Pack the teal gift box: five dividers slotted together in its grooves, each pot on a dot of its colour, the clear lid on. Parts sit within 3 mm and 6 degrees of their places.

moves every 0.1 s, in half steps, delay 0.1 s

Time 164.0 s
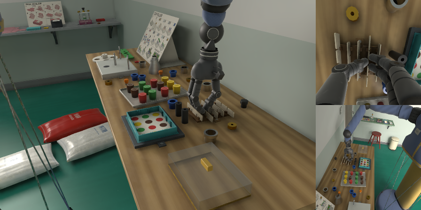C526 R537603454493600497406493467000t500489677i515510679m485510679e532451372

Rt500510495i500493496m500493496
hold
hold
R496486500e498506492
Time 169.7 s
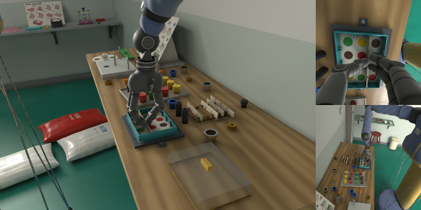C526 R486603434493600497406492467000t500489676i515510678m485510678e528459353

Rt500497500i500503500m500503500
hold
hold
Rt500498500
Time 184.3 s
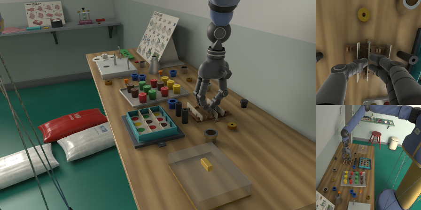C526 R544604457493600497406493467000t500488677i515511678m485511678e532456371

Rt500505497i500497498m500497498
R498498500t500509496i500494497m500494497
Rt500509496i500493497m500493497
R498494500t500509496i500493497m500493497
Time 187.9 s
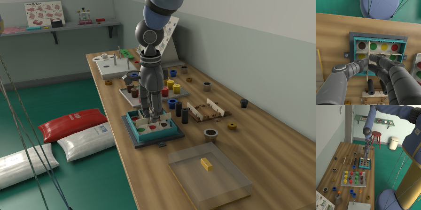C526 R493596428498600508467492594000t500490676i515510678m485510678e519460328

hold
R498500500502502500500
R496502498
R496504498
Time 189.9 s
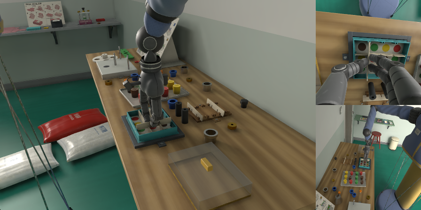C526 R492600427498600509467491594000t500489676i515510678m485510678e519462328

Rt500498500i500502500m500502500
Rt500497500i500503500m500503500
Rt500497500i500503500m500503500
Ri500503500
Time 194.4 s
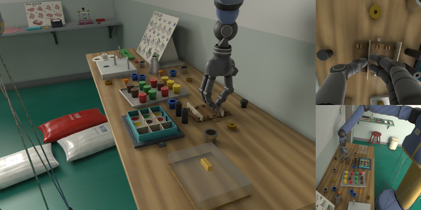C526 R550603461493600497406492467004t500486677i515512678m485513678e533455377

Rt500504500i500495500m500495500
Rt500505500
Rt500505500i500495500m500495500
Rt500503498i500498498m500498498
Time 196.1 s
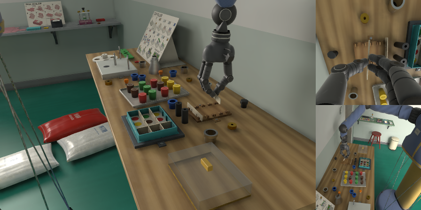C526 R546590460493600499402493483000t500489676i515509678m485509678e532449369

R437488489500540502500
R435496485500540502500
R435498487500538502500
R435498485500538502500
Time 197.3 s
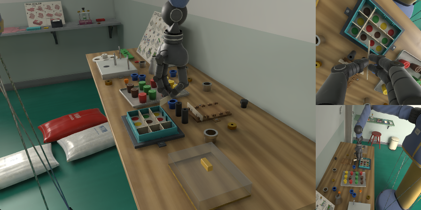C526 R507587451494600505425492565000t500489676i515509678m485509678e528455351

R435498487500538502500e495512488
R437504487500538502500e497510488
R441510489500538500500
R450522489500536500500
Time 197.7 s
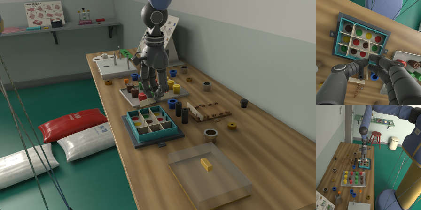C526 R493587448496600507447492585000t500489676i515509678m485509678e527458348

R464530494500530502500
R480530497500518502500
R494522500
R498512500
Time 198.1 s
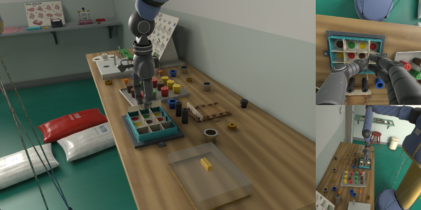C526 R486593446497600508467492594000t500489676i515509678m485509678e527464349

hold
R496496500500500498500
R496496500
hold
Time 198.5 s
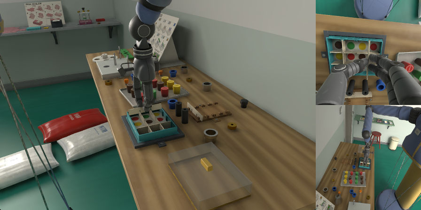C526 R486595446497600508467492594000t500489676i515509678m485509678e527465349

hold
hold
R498498502
hold
hold
R498498500
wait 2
R500498502
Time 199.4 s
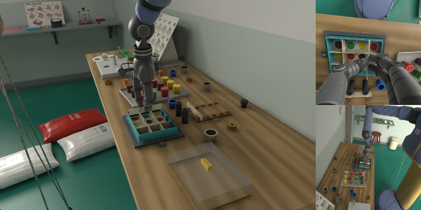C526 R486595446497600508467492594000t500489676i515509678m485509678e527465350

R504500504
R504502504502502500500
R500506502
R498508500
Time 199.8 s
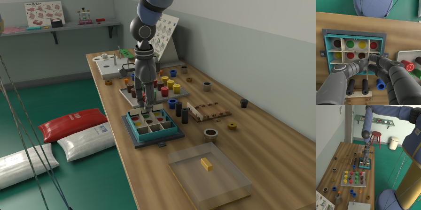C526 R487596446497600508468491594000t500489676i515509678m485509678e527465349

R496508500
R496508500
R498508502
R498508502
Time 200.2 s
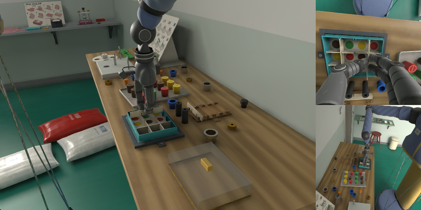C526 R487599446497600508468491594000t500489676i515509678m485509678e526467349

R498510500
R496510500e500500502
R496496500e498500494
R498496500
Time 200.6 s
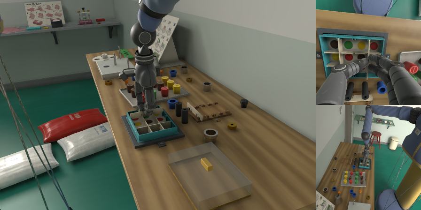C526 R487600447497600509468491594000t500489676i515509677m485509677e526467350

hold
hold
hold
hold
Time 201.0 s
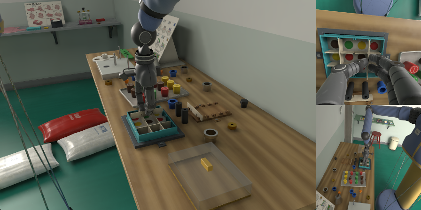C526 R487600447497600509468491594000t500489676i515509678m485509677e526468349

hold
Rt500506497i500495498m500496498
Rt500502499i500498499m500499499
Rt500499500i500501500m500501500
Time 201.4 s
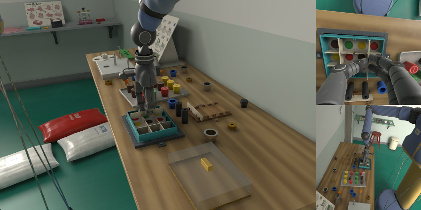C526 R487600447497600509468491594000t500489676i515509678m485510677e526467349

Rt500498500i500502500m500502500
Rt500497500i500504500m500503500
Ri500503500
Rt500498500
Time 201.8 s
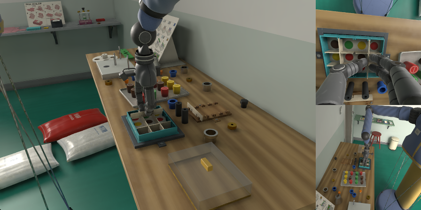C526 R487600447497600509468491594004t500486676i515512678m485512677e526467349

Ri500502500m500502500
Rt500499500
hold
Rt500499500
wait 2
R496488500
R496478500
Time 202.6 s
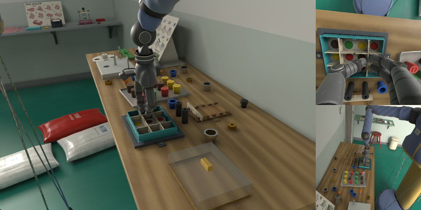C526 R487600447497600509468491594008t500484676i515515678m485515678e526468349

R498468500
R500464500498502500500t500502500i500498500m500498500
R506466502498512500500i500499500m500499500
R516472505500524500500i500498500m500498500
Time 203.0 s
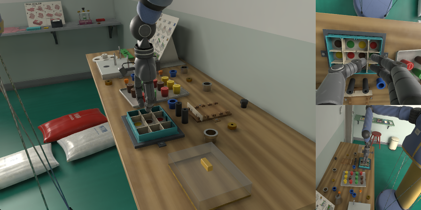C526 R487594446497600508468491594008t500484676i515514678m485514678e526465348

R528480507500534500500t500502500
R536486506500538500500t500501500
R540492506498540500500t500503499i500498499m500499499e500490492
R542494506498540500500t500499500i500500501m500500501e500492496
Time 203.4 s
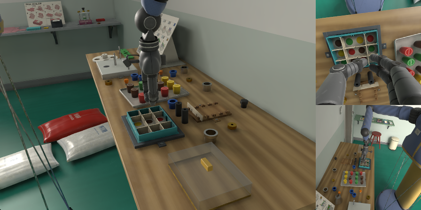C526 R493590448499600509491491599004t500486676i515513678m485513677e526463347

R540496508500538498500i500500501m500500501e498496496
R540496508500538498500t500499501
R540498508500538500500
R540498506500538500500
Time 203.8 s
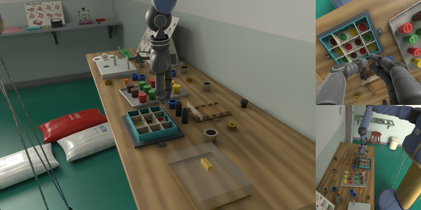C526 R503589449502600508520492598004t500486676i515513678m485513678e526461347

R542496506500540498500
R540496508500540498500
R540498508500538500500e502498506
R540498508500538500500
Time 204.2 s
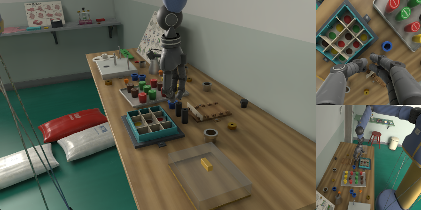C526 R512589451504600507548492587004t500486677i515513678m485513678e526462347

R542498508500538500500
R540500506500538500500
R538504506500538498500
R538510508500540498500
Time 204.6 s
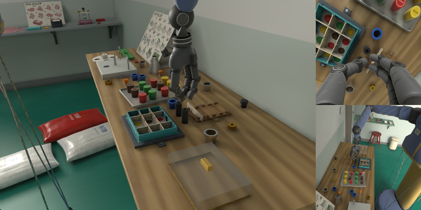C526 R521590452505600506571492570004t500486677i515513678m485513678e527462349

R532518508500540500500e503510518
R524524505500538500500
R514522503500534498500
R504518500500530498500
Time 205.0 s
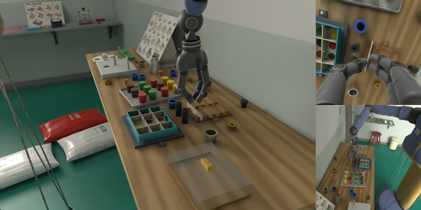C526 R529594454506600504589493546004t500486677i515513678m485513678e528464352

R498508500500518498500
hold
R496496502500500500500
hold
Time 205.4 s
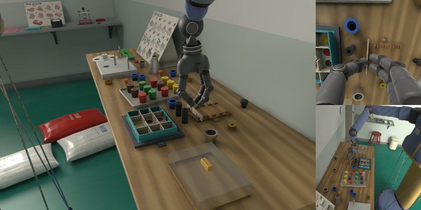C526 R530597453507600503594492533004t500486677i515513678m485513678e527466353

R498498502
R496508502
R492518502
R494524502
R496524500
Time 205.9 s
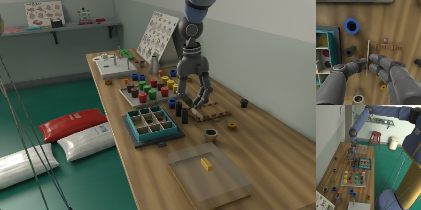C526 R529599454507600503594492533004t500486677i515513678m485513678e527468354

R496516500
R498504500
R498498500
hold
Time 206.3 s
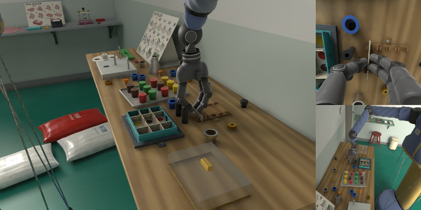C526 R529603454507600503594492533004t500486677i515513678m485513678e527470355

Rt500504500i500495500m500495500
Rt500505500i500494500
Rt500501500i500498500m500499500
Rt500504498i500497498m500497498
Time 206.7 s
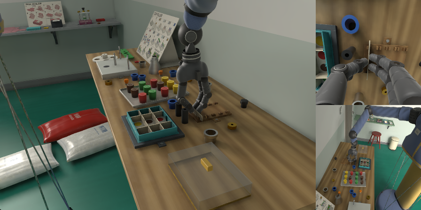C526 R529603454507600503594492533000t500488677i515510679m485510679e527470355

Rt500507496i500494497m500495497
Rt500510495i500493496m500493496
Rt500509496
Rt500509496i500492496m500493497
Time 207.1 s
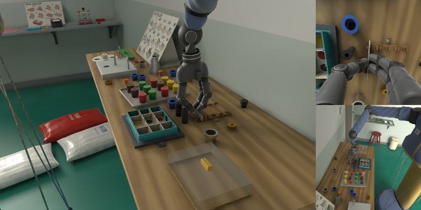C526 R529603454507600503594492533000t500489676i515510678m485510678e527470355

R496486500i500492497
R496474500e502484500
R498464502
R498458502500498500500
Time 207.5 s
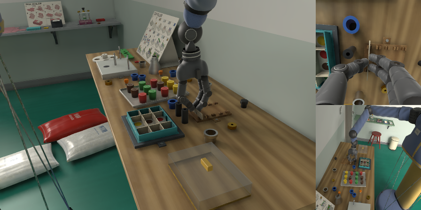C526 R529601454507600503594492533000t500490676i515510678m485510677e527468354

R496458500500488500500
R492462498498478500500
R484466495498470500500
R476468493500466500500
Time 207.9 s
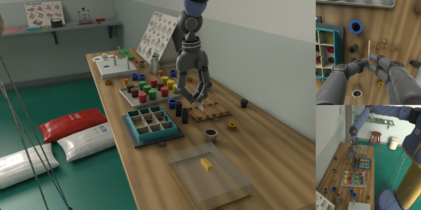C526 R529593453507600503591492541000t500489676i515510678m485510677e528464352

R471472488500464500500
R465480486500464500500e495486478
R461488486500464500500
R461492484500464500500
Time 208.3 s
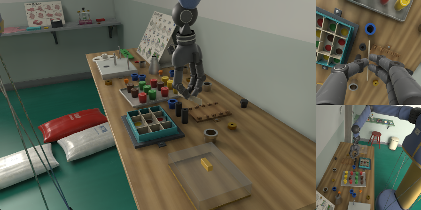C526 R523588451506600505577492563000t500489676i515510678m485510677e527461348

R461494486500464500500
R461496486500464500500
R461496486500464500500
R461498484500466500500
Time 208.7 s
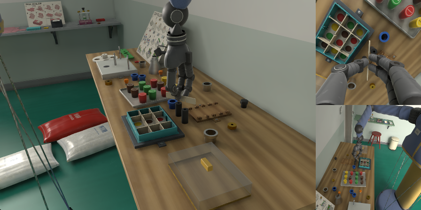C526 R515587448505600507557492582000t500489676i515510678m485510677e525460344

R461498484500466500500e493498484
R459498484500464502500e493496484
R459496486500464502500e493500484
R461496486500464500500e493502484
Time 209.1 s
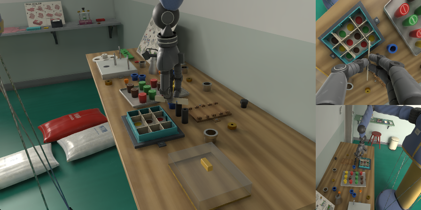C526 R507587444503600508533492594000t500489676i515510678m485510677e524460340

R461498484500464500500e493500484
R461498484500466500500
R461502486500466500500
R461504486500464500500
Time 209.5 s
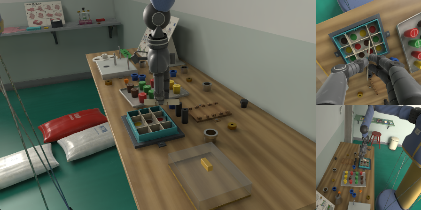C526 R498587440501600508504491600000t500489676i515510678m485510677e523460337

R463508486500464500500
R465514486500464500500
R472520491500468500500
R482524495500472500500e498510498
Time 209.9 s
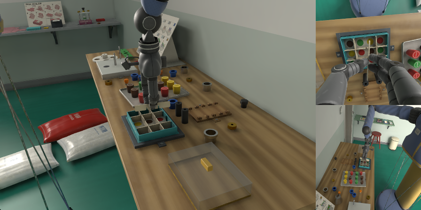C526 R491589437499600508480491598000t500489676i515510678m485510677e523462336

R492524500500484500500e500506500
R496520500
R498510500
R498502500500500500500
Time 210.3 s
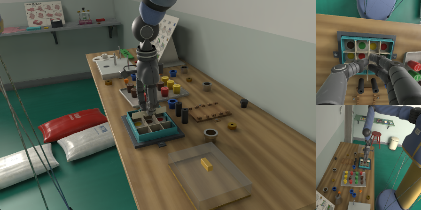C526 R489595437497600508467492594000t500489676i515510678m485510677e523464337

hold
hold
R498498502
R500500502
R500502502
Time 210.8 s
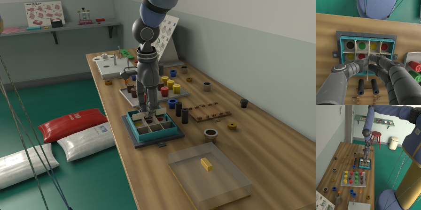C526 R489596437497600508467491594000t500489676i515510678m485510677e523464337

R498506500
R496508500
R496508500
R498508502
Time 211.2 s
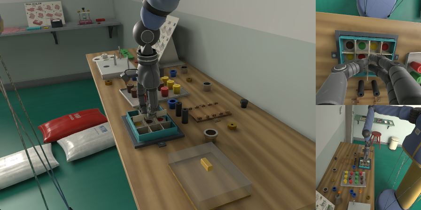C526 R490598437497600508467491594000t500489676i515510678m485510677e523465338

R498508502
R496508500
R496510500
R498510500
